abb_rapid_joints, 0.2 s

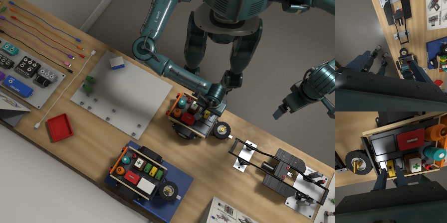R joints 76 21 -92 90 77 -84 94, 456 -48 958, -1 0 -100, -40 -92 1, 25. L joints 122 31 -105 75 -65 99 -103, 516 187 1269, 0 0 -100, 57 -82 0, 110. Torso joints 503. Base. Camera 880 -163 2172, -32 -4 -95, -13 99 0
T_ROB_R: MoveAbsJ [75.9,20.8,-91.6,90.1,77.0,-83.7,93.8], vmax, fine, tool0;
T_ROB_R: g_MoveTo 24.9;
T_ROB_L: MoveAbsJ [122.1,31.1,-105.0,75.2,-64.6,99.2,-103.0], vmax, fine, tool0;
T_ROB_L: g_MoveTo 110.0;
Set_torso [503.2];
Set_base [0.0,0.0,0.0];

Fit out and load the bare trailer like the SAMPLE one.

T_ROB_R: MoveAbsJ [77.5,24.8,-90.1,94.1,78.6,-85.8,93.3], vmax, fine, tool0;
T_ROB_L: MoveAbsJ [122.1,31.0,-105.0,75.2,-64.6,99.2,-102.9], vmax, fine, tool0;
